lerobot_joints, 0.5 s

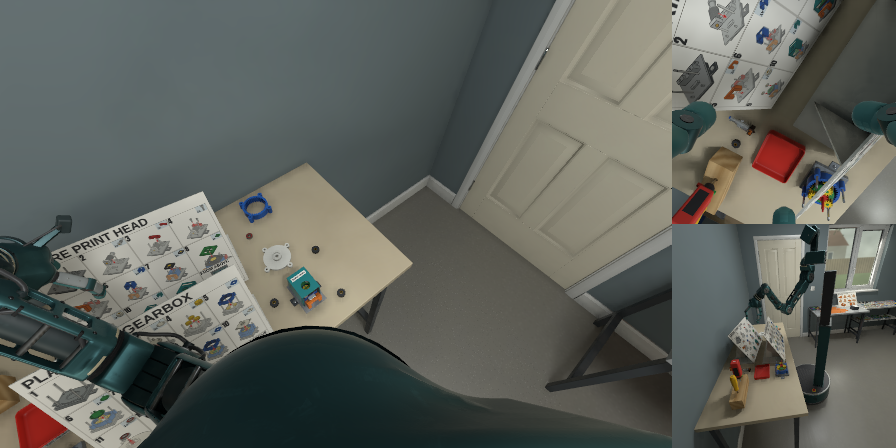R joints -57 40 103 -24 -97 -155, 412 416 342, 13 14 -98, -93 -33 -17, 104, tips 0 -60 152, 52 30 152, -52 30 152. Torso joints 822. Base. Camera 102 -18 856, 55 -13 -83, -23 -97 0
{"j1.pos": -56.9, "j2.pos": 40.1, "j3.pos": 103.2, "j4.pos": -24.4, "j5.pos": -97.4, "j6.pos": -154.8, "grip.pos": 70, "thumb_x.pos": 0.0, "thumb_y.pos": -60.0, "thumb_z.pos": 152.4, "index_x.pos": 52.1, "index_y.pos": 30.1, "index_z.pos": 152.3, "middle_x.pos": -52.0, "middle_y.pos": 30.1, "middle_z.pos": 152.3, "t1.pos": 822.3, "forward.pos": 0.0, "left.pos": 0.0, "turn_left.pos": 0.0}

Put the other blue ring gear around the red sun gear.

{"j1.pos": -56.8, "j2.pos": 40.2, "j3.pos": 102.5, "j4.pos": -24.2, "j5.pos": -97.0, "j6.pos": -154.7, "grip.pos": 70, "thumb_x.pos": 0.0, "thumb_y.pos": -60.2, "thumb_z.pos": 152.4, "index_x.pos": 52.2, "index_y.pos": 30.6, "index_z.pos": 152.3, "middle_x.pos": -52.1, "middle_y.pos": 30.6, "middle_z.pos": 152.3, "t1.pos": 822.3, "forward.pos": -117.2, "left.pos": 15.6, "turn_left.pos": -15.5}
